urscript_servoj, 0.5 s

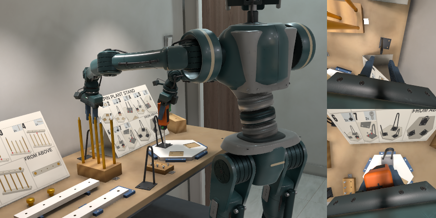R joints 65 -5 -78 66 -129 77 -150, 512 127 176, 26 19 -95, 62 -78 2, 42. L joints 85 51 -102 58 -87 66 114, 582 448 195, 16 4 -99, 95 28 16, 40. Torso joints 502. Base. Camera -1093 923 647, 87 -43 -24, -46 -89 -4
servoj([1.1326, -0.0864, -1.3579, 1.1574, -2.2499, 1.3352, -2.6149]) # right
rq_move(158) # right
servoj([1.4879, 0.8857, -1.7824, 1.0145, -1.5265, 1.1597, 1.9971]) # left
rq_move(161) # left
set_torso([0.502])
set_base([0.000, 0.000, 0.0000])

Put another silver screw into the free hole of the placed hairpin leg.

servoj([1.1153, -0.0832, -1.3640, 1.1460, -2.2534, 1.3115, -2.6177]) # right
rq_move(181) # right
servoj([1.4864, 0.8809, -1.7814, 1.0050, -1.5236, 1.1610, 1.9918]) # left
